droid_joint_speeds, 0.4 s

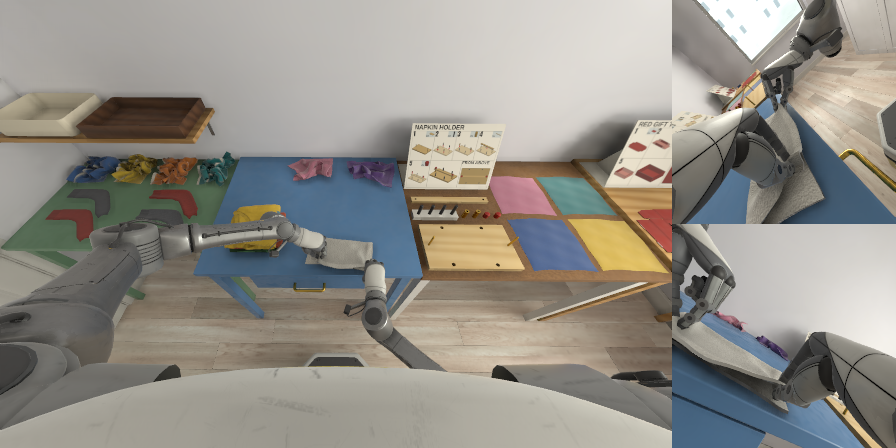R joints -7 17 -45 81 -89 -46 116, 491 -117 806, 65 -2 -76, 76 -11 65, 0, tips 17 41 136, 18 57 136, 7 48 68, -11 47 60. L joints 45 39 -78 90 94 -32 -59, 530 65 809, 6 -15 -99, 10 98 -14, 0, tips 17 -42 134, 18 -59 135, 7 -48 68, -11 -47 60. Torso joints 888. Base. Head 0 54. Camera 127 1 1577, 58 0 -81, 0 -100 0

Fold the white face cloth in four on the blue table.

[0.00, 0.00, 0.00, 0.00, 0.00, 0.00, 0.00, 1.00, 0.000, 0.000, 0.000, 0.000, 0.000, 0.000, 0.000, 0.000, 0.000, 0.000, 0.000, 0.000, 0.17, -0.09, -0.19, -0.10, -0.07, -0.14, 0.23, 1.00, 0.000, 0.000, 0.000, 0.000, 0.000, 0.000, 0.000, 0.000, 0.000, 0.000, 0.000, 0.000, 0.000, 0.000, 0.000, 0.000, 0.00, 0.00]
